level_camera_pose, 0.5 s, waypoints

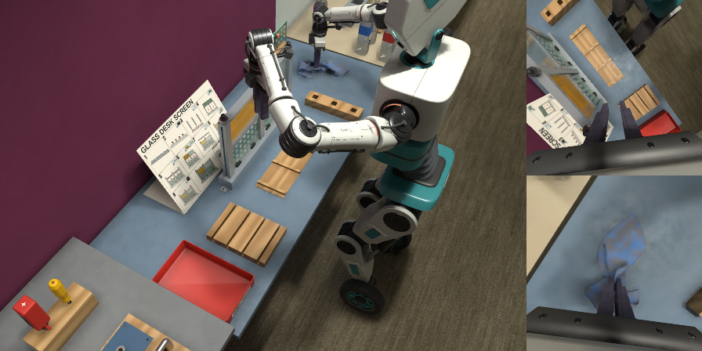R 240 1355 1807, 0 100 0, 0 0 -100, 5. L -13 987 1078, 0 100 0, 51 0 -86, 26. Base. Camera 2108, -1 77 64, 100 1 0
R560839702500600500500500400005 L497747520500600500551500414026 B500500500

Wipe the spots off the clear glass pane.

R560839702500600500501500400000
